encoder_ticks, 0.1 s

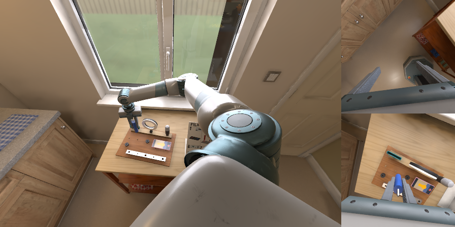R joints 64 46 -82 89 72 -78 88, 625 -317 984, 1 0 -100, -70 -72 -1, 23. L joints 40 59 -52 124 66 -97 55, 463 333 1055, 0 0 -100, 0 -100 0, 128. Torso joints 946. Base. Head -51 47. Camera 107 -62 1671, 43 -53 -73, -78 -63 0
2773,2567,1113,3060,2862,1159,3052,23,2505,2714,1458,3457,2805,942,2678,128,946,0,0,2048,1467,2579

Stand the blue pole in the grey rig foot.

2807,2649,1122,3160,2897,1115,2966,0,2505,2714,1458,3458,2805,942,2678,128,945,0,0,2048,1468,2579
